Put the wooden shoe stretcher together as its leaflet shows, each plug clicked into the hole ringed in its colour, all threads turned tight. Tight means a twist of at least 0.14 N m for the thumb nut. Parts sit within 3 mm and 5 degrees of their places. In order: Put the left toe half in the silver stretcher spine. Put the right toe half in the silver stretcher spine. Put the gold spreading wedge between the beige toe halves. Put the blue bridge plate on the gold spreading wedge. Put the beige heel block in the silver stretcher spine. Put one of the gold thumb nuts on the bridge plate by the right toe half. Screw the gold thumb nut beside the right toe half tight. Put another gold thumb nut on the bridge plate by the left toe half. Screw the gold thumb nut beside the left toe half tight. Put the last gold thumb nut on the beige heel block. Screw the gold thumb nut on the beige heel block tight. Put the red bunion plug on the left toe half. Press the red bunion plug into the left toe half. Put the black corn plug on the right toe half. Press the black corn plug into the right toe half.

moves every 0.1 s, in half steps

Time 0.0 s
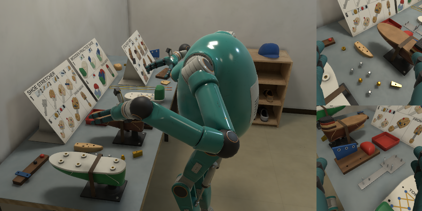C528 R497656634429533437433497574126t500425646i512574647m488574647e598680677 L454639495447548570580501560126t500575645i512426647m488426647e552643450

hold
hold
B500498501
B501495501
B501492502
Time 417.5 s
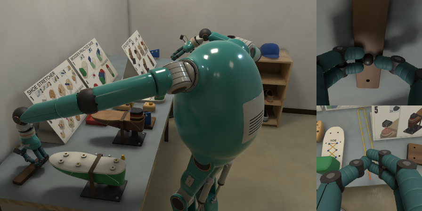C528 R524654688425564517522500597000t500495645i512504646m488504646e637640663 L368704503501600500407501537011t500514629i512486630m488486630e437622487

Lt500497500i500505500m500505500
L500502500t500502500i500505500m500505500
Li500505500m500505500
Li500499500m500505500
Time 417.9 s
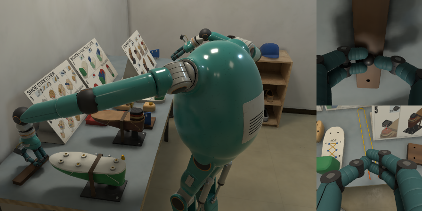C528 R524654688425564517522500597000t500495645i512503646m488504646e636640663 L368704503501600500407501537008t500515629i512490631m488490631e437622487

Li500498500m500505500
Lt500499500i500501500m500500499
Lt500496499i500503499m500500499
Li500504499m500500499
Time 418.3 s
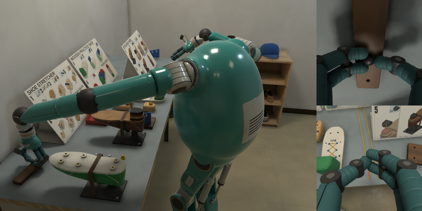C528 R524654688425564517522500597000t500495645i512504646m488504646e637640663 L368704503501600500407501537007t500515629i512490630m488492630e437622487

hold
L500502500m500502499
Lt500497499m500503499
hold
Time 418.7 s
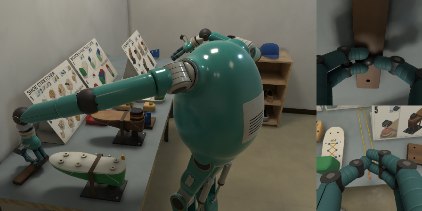C528 R524654688425564517522500597000t500495645i512503646m488504646e636640663 L368704503501600500407501537006t500514629i512491630m488492630e437622487

L500500500i500503499
hold
L500498500
hold
hold
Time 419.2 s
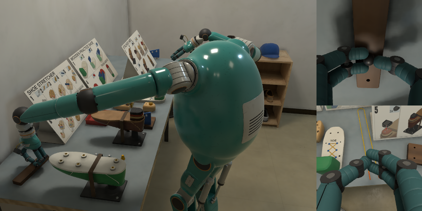C528 R523654688425564517522500597000t500495645i512503646m488504646e636640663 L368704503501600500407501537006t500514629i512491631m488492630e437622487

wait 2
L500496500
L500492500
L500488500
L500486500
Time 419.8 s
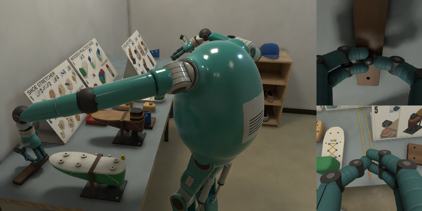C528 R523654688425564517522500597000t500495645i512503646m488504646e637640663 L368702503501600500407501537006t500514629i512491631m488492630e437621486

L500480500
L500478500
L500478500
L500480500
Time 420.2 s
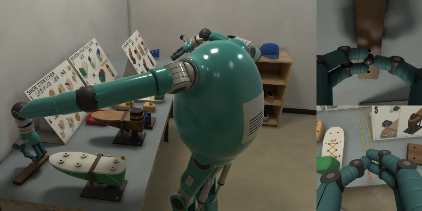C528 R523654688425564517522500597000t500495645i512504646m488504646e637640663 L368698503501600500407501537006t500514629i512491631m488492630e437618485

L500486500
L500496500
hold
hold
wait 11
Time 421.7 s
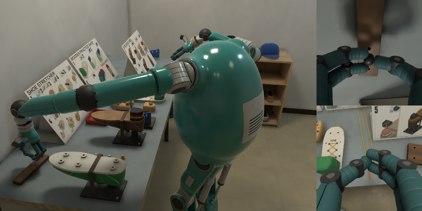C528 R523654688425564517522500597000t500495645i512504646m488504646e636640663 L368696503501600500407501537006t500514629i512491631m488492630e437617484

hold
hold
hold
Li500504498m500502500
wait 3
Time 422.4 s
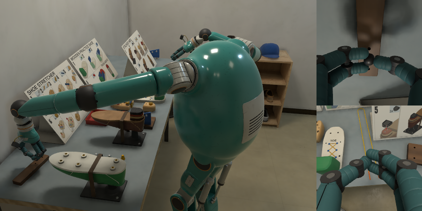C528 R523654688425564517522500597000t500495645i512503646m488504646e637640663 L368696503501600500407501537005t500514629i512491631m488492631e437617484

hold
hold
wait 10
L500472502500508500500
L505442508500518500500
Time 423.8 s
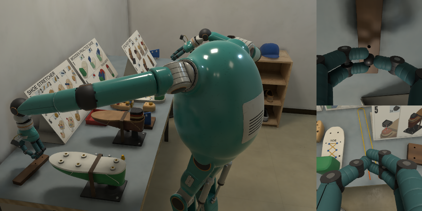C528 R523654688425564517522500597000t500495645i512504646m488504646e636640663 L368692503501600500409501541005t500514629i512491631m488492631e437616484

L517424528500528500500
L531424553500534500500
L544440574500536500500
L553460585500534498500
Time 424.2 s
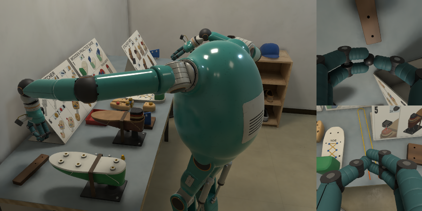C528 R524654688425564517522500597000t500495645i512504646m488504646e637640663 L376678515500600499422500562005t500514629i512491631m488492631e439606479

L558476593500534498500
L558482595498536498500
L558486597500536498500
L558490597500536498500
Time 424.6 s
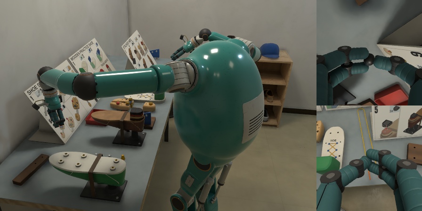C528 R523654688425564517522500597000t500495645i512504646m488504646e636640663 L388674536500600498440501580005t500514629i512491631m488492631e438605481

L558492597500536498500
L558496597500536498500
L558496597500536500500
L558498597500536500500m500502498e483506556
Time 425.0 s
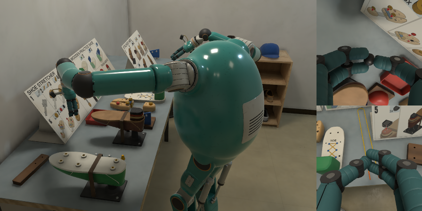C528 R523654688425564517522500597000t500495645i512503646m488504646e636640663 L401673556500600498464502593005t500514629i512491631m488492631e435607489

L558498597500534498500
L558498597500534498500
L558500597500536498500
L558502597500536500500
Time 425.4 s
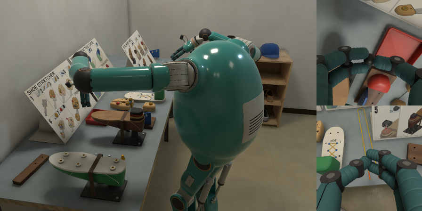C528 R523654688425564517522500597000t500495645i512503646m488504646e636640663 L414673577500600497490503599005t500514629i512491631m488492630e432609504

L558502597500536500500
L560502597500536500500
L560502597500534500500
L558504595500534500500
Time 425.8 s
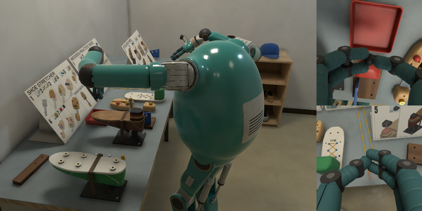C528 R523654688425564517522500597000t500495645i512504646m488504646e636640663 L427673598499600497516503599005t500514629i512491631m488492630e433612522

L558506595500536500500
L558508597500536500500
L560510597500536500500
L560512595500536500500
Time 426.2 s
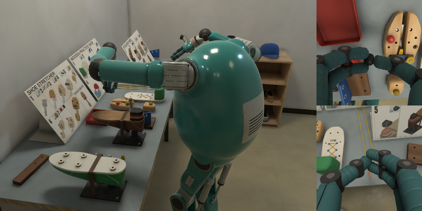C528 R523654688425564517522500597000t500495645i512504646m488504646e636640663 L439675618498600496542504590005t500514629i512491631m488492630e438614543

L558516595500536502500
L556524593502534502500
L553544583502534500500
L543560568500534500500
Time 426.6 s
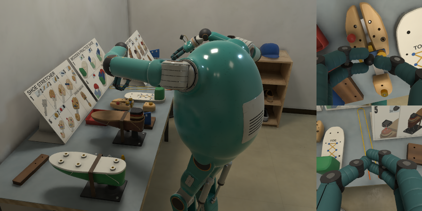C528 R524654688425564517522500597000t500495645i512504646m488504646e636640663 L451682637497600497564504577005t500514629i512491631m488492630e449617562

L526566544500530502500
L510560519502522502500
L500538504502512500500
hold
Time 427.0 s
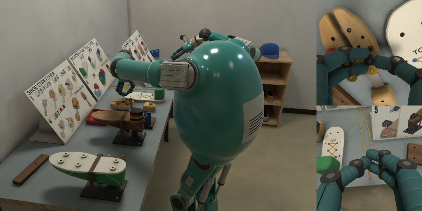C528 R523654688425564517522500597000t500495645i512504646m488504646e636640663 L453692641496600497574505567005t500514629i512491631m488492630e456623569

hold
hold
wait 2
L500510500
L500520500
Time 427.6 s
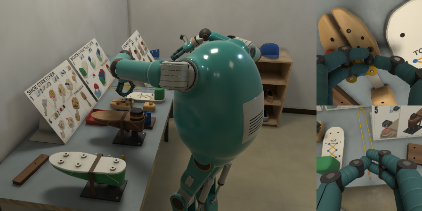C528 R523654688425564517522500597000t500495645i512503646m488504646e637640663 L453694641496600498574504567005t500514629i512491631m488492630e456624568

L502522500
L500516500
L500512500
L500508500
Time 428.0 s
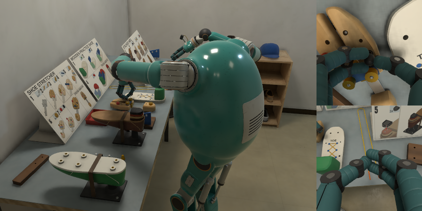C528 R523654688425564517522500597000t500495645i512504646m488504646e636640663 L453697641496600498574504567005t500514629i512491631m488492630e457626569

L498506500
L498504500
hold
L502502500
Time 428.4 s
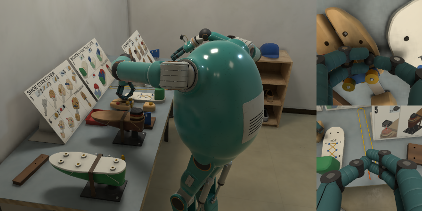C528 R523654688425564517522500597000t500495645i512503646m488504646e636640663 L453698641496600498574504567005t500514629i512491630m488492630e457626569

hold
hold
L502502502
L500502502
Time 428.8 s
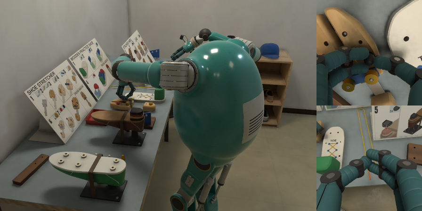C528 R523654688425564517522500597000t500495645i512503646m488504646e636640663 L453698641496600498574504567005t500514629i512491630m488492630e458626569

L500502500
L500502500
L500504500
L500506500
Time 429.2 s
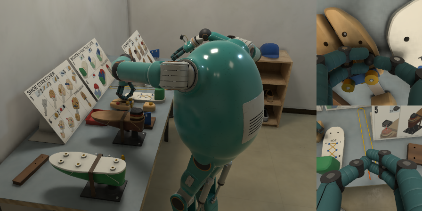C528 R523654688425564517522500597000t500495645i512504646m488504646e636640663 L453698641496600498574504567005t500514629i512491630m488492630e458626569

hold
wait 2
Lt500498500i500504498
Lt500493497i500507495m500505497
Lt500488494i500511493m500510495
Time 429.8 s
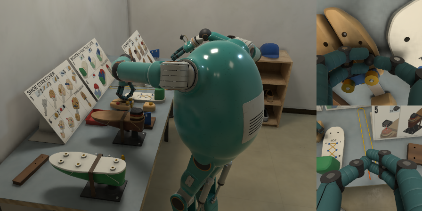C528 R523654688425564517522500597000t500495645i512504646m488504646e636640663 L453698641496600498574504567005t500514629i512491630m488492630e458626569

Lt500486492i500513492m500512494
Li500514491m500512493
L502502502i500515491m500513493
hold
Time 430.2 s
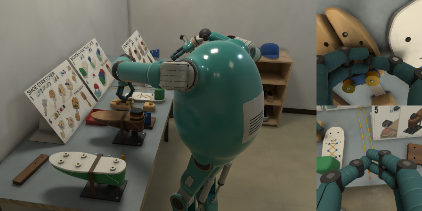C528 R523654688425564517522500597000t500495645i512503646m488504646e636640663 L453699641496600498574505567003t500512628i512491630m488493630e458626569

hold
L502506504
L502508502
L502510502
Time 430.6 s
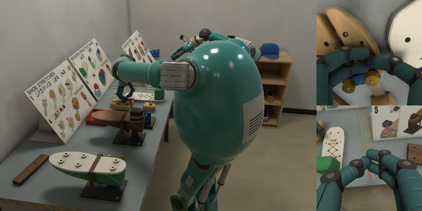C528 R524653688425564517522500597000t500495645i512503646m488504646e637640663 L453699641496600498574504567002t500512628i512491630m488493630e458626569

hold
L504510500
L502510500t500489495i500514491m500511494
hold
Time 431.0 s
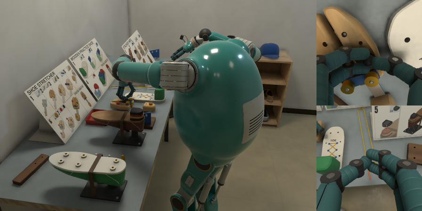C528 R524654688425564517522500597000t500495645i512504646m488504646e636640663 L453699642496600498574504567001t500511627i512492630m488494629e458627569

L500512500
L500512500
hold
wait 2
L500506500
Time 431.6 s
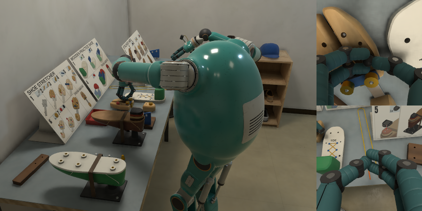C528 R524654688425564517522500597000t500495645i512504646m488504646e636640663 L453699642496600498574504567001t500511627i512493629m488494629e458627569

hold
hold
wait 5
L502508500
L502510500
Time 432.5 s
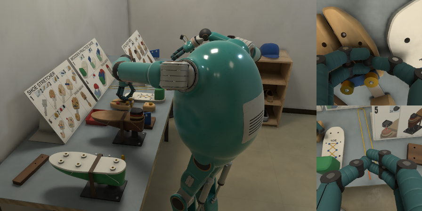C528 R524653688425564517522500597000t500495645i512503646m488504646e636640663 L453699642496600498574504567001t500511627i512492629m488494629e458627569

hold
L502512500
L502512502498500500500t500489496i500514490
L500512502
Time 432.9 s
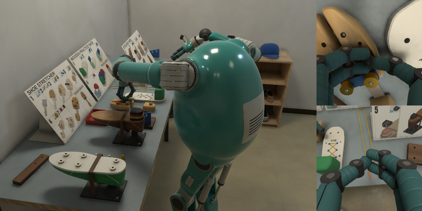C528 R524654687425564517522500597000t500495645i512503646m488504646e636640663 L453699642496600498574504567001t500511627i512493629m488494629e459627570

L500512500
L498514498
hold
L500512498
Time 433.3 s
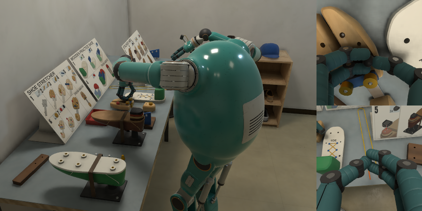C528 R524654687425564517522500597000t500495645i512503646m488504646e637640663 L454700642496600498574505567001t500512628i512493628m488495629e459627570

L500510498
L498506498
hold
hold
hold
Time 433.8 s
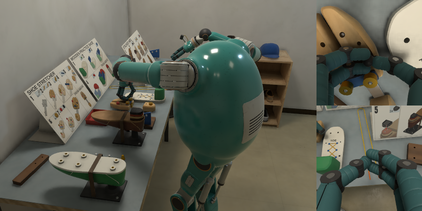C528 R524654688425564517522500597000t500495645i512503646m488504646e637640663 L454700642496600497574505567001t500512628i512493628m488495629e459627570

hold
L498504498t500493497i500508496m500506497
Lt500499500i500501500m500501500
Lt500501500i500499500m500499500
Lt500502500i500498500m500498500
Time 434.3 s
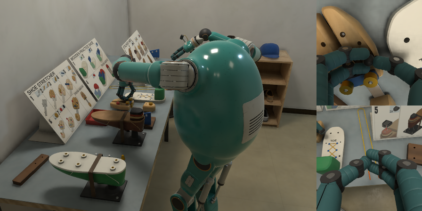C528 R524653688425564517522500597000t500495645i512504646m488504646e637640663 L454699642496600497574505567003t500513628i512492629m488494630e459627570

Lt500503500i500497499m500497499
L500502500t500507500i500492500m500489500
L500492500t500507501i500490501m500487501
L498480500t500503501i500490502m500487502
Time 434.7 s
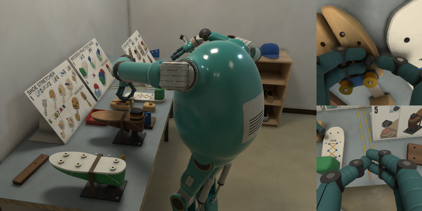C528 R523654688425564517522500597000t500495645i512504646m488504646e636640663 L454699642496600497574505567017t500519629i512485629m488486629e458627570

L498474500t500500501i500496502m500495501
L500476500m500500501
L502486500i500501500m500502500
Li500501500
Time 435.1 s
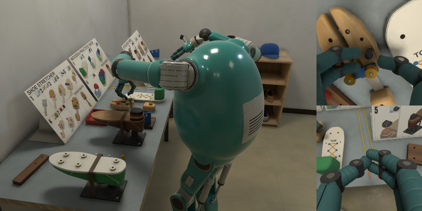C528 R523653688425564517522500597000t500495645i512504646m488504646e637640663 L454694642496600497574505567021t500519629i512481631m488481631e457624569

hold
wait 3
L500504500
hold
hold
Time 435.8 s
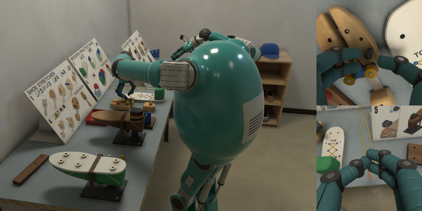C528 R523654688425564517522500597000t500495645i512503646m488504646e637640663 L454695642496600497574505567021t500519630i512482631m488482630e457624569

hold
hold
L500500500504500504500t500495500i500505500m500505500
L498498502509500507500
L494496503511500509500i500505500m500505500
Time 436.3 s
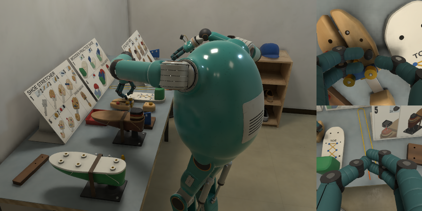C528 R523654688425564517522500597000t500495645i512504646m488504646e637640663 L453694642492600501574505567013t500515630i512485631m488486630e456624568

L496496504513502509500t500497500i500505500m500505500
L496496502513502509500t500497500i500505500m500505500
L496496504513500509500t500497500i500505500m500505500
L494496505513500509500t500496500i500505500m500505500
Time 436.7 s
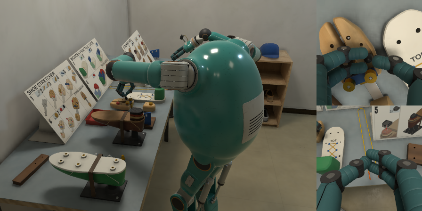C528 R523654688425564517522500597000t500495645i512504646m488504646e637640663 L452693643486598511574503567004t500512630i512491631m488491631e452623564

L496496504511500509500t500496500i500505500m500505500
L496496502511500509500t500496500i500504500m500504500
L496496504513500507500t500496500i500503500
L496496502513500507500t500499499i500502499m500501499
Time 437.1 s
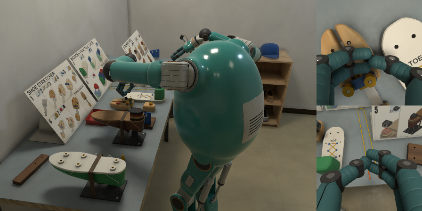C528 R523654688425564517522500597000t500495645i512503646m488504646e637640663 L451692644480596520574501567000t500507630i512495631m488495631e449623560

L496498502511500509500t500494496i500505497m500505497
L498504502509500507500t500490492i500510494m500510494
L500510502t500486490i500512493m500512493
Lt500491494i500508496m500508496
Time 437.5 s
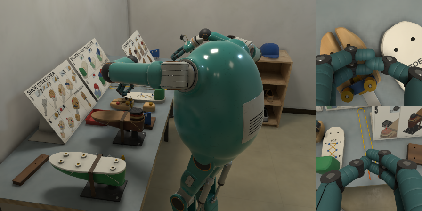C528 R523654688425564517522500597000t500495645i512503646m488504646e637640663 L451693645477594525574500567000t500503627i512499628m488499628e448624558

Lt500496498i500503499m500503499
Lt500501501i500499501m500499501
L500500500t500503501i500497501m500497501
Lt500502501
Lm500499500
Lt500499500
hold
L498504500i500501500
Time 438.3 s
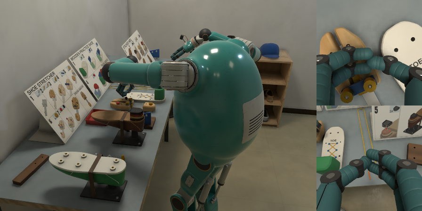C528 R523654688425564517522500597000t500495645i512504646m488504646e636640663 L451693645477594525574500567000t500506628i512496630m488496630e448624558

L496506500m500501500
L498506500
L500506502
hold
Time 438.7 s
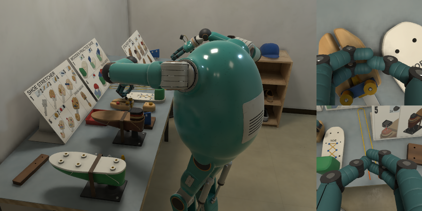C528 R523654688425564517522500597000t500495645i512504646m488504646e636640663 L451694645477594525574500567000t500506628i512497630m488497630e448624559

L502504500
hold
L502506500
L500510500
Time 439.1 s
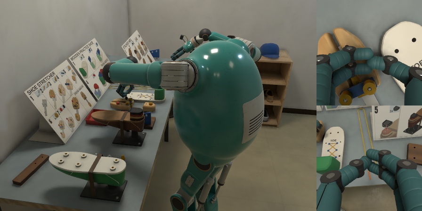C528 R523654688425564517522500597000t500495645i512503646m488504646e636640663 L451695645477594525574500567000t500506628i512497630m488498629e448625559

L500514498
L500514498
L502514498
L502516498500500500500
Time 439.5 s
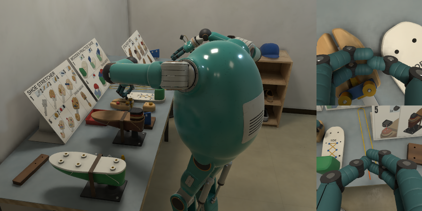C528 R524654688425564517522500597000t500495645i512503646m488504646e636640663 L451695645477594525574500567000t500506628i512497630m488498627e449625559

L502518498
L500520498
L500520496
hold
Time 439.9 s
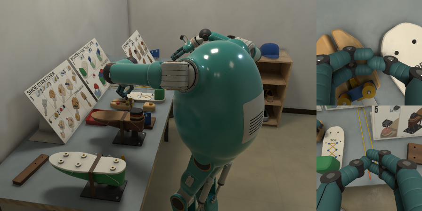C528 R524654688425564517522500597000t500495645i512504646m488504646e636640663 L451695646477594526574500567000t500506628i512497630m488499627e449625559

Lm500498503
hold
L503518494
hold
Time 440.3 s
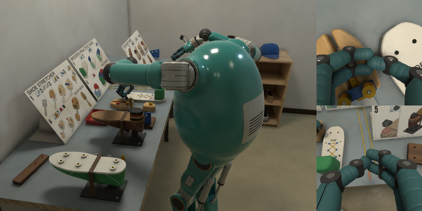C528 R524654688425564517522500597000t500495645i512503646m488504646e636640663 L451695646477594525574500567000t500506628i512497630m488498627e449625559

hold
hold
L501518494t500500501
Lm500498503
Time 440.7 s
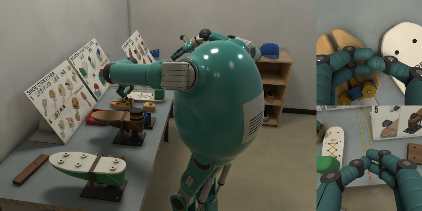C528 R524654688425564517522500597000t500495645i512503646m488504646e636640663 L451695646477594525574500567000t500506628i512497630m488498627e449625559

L501518492
hold
L499518492
hold
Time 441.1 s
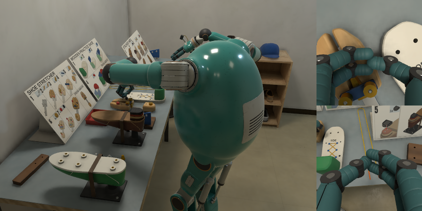C528 R524654688425564517522500597000t500495645i512503646m488504646e636640663 L451696645477594526574500567000t500506628i512497630m488498627e448625559

L499518494t500501501
L499518494
hold
Lm500497503
hold
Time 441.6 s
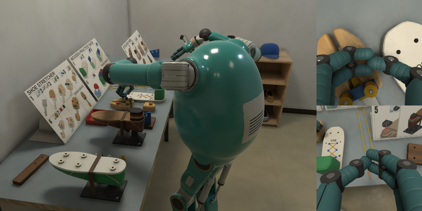C528 R524654688425564517522500597000t500495645i512504646m488504646e636640663 L451696645477594526574500567000t500506627i512497630m488499626e448625558

hold
hold
L501518494
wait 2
L503518492
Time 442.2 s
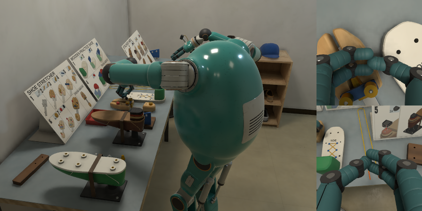C528 R524654688425564517522500597000t500495645i512503646m488504646e636640663 L451696645477594526574500567000t500506627i512497630m488498626e448625558

hold
Lt500501501
L503518492
hold
Lm500496504
